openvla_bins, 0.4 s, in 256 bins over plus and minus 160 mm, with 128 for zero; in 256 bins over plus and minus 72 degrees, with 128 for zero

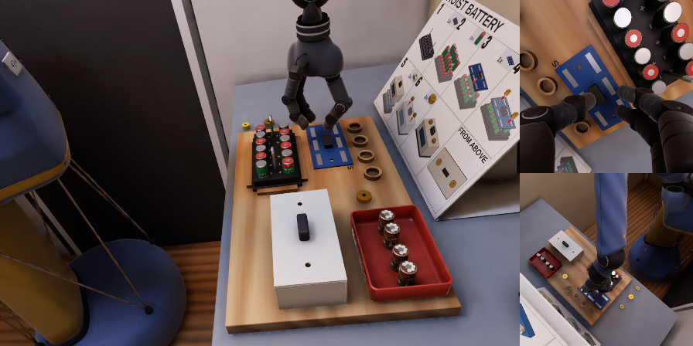R 123 -115 761, 14 75 64, -81 -29 52, 28, tips 0 -26 176, 15 24 178, -15 24 178. Base. Camera 515, -15 -76 -64

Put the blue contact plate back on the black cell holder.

143 133 133 119 85 92 47 128 128 128 128 128 128 128 128 128 128 128 128
